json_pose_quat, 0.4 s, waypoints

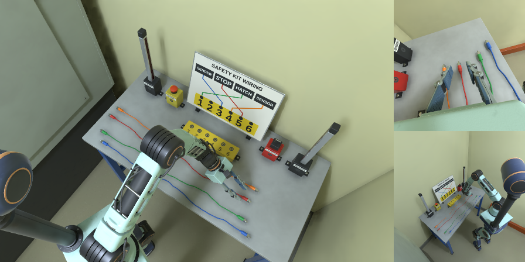R 548 -56 900, 28 -67 -68, -93 -37 -1, 42. Base. Camera 197 -212 2088, 28 37 -89, 81 -58 1
{"arm": {"position": [0.548, -0.056, 0.900], "rotation": [0.218, 0.760, -0.515, 0.332], "gripper": 0.042}, "base": [0.000, 0.000, 0.000]}

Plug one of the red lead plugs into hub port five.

{"arm": {"position": [0.553, -0.061, 0.887], "rotation": [0.218, 0.763, -0.510, 0.332], "gripper": 0.030}}
